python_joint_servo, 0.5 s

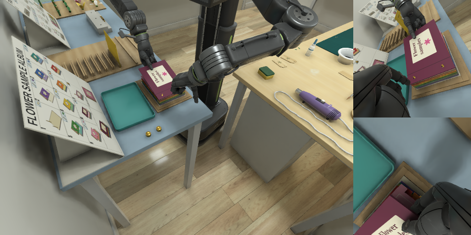R joints 87 20 -116 104 -110 30 18, 454 98 878, 23 92 -31, -11 -29 -95, 0, tips 12 34 105, 19 43 106, 5 45 105, -8 34 55, -18 33 49. L joints 48 66 -53 90 108 -70 -66, 485 321 902, 0 0 -100, -22 97 0, 61, tips 12 10 103, 13 -89 104, 5 -37 63, -8 -34 56, -18 -33 50. Torso joints 725. Base. Camera 845 656 1368, -45 -46 -77, -72 69 1
right.servo_j([1.517, 0.355, -2.027, 1.813, -1.913, 0.520, 0.320])
right.gripper.move(0.000)
right.move_thumb(0.012, 0.034, 0.105)
right.move_index(0.019, 0.043, 0.106)
right.move_middle(0.005, 0.045, 0.105)
right.move_ring(-0.008, 0.034, 0.055)
right.move_little(-0.018, 0.033, 0.049)
left.servo_j([0.831, 1.159, -0.918, 1.566, 1.878, -1.216, -1.146])
left.gripper.move(0.061)
left.move_thumb(0.012, 0.010, 0.103)
left.move_index(0.013, -0.089, 0.104)
left.move_middle(0.005, -0.037, 0.063)
left.move_ring(-0.008, -0.034, 0.056)
left.move_little(-0.018, -0.033, 0.050)
torso.move(0.725)
base.move(0.000, 0.000, 0.000)

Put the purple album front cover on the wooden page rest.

right.servo_j([1.505, 0.378, -2.009, 1.831, -1.952, 0.492, 0.334])
right.move_thumb(0.019, 0.072, 0.081)
right.move_index(0.015, 0.025, 0.095)
right.move_middle(0.003, 0.029, 0.095)
right.move_ring(-0.008, 0.034, 0.051)
right.move_little(-0.017, 0.033, 0.046)
left.move_index(0.014, -0.089, 0.103)
left.move_middle(0.005, -0.037, 0.062)
left.move_little(-0.017, -0.033, 0.049)
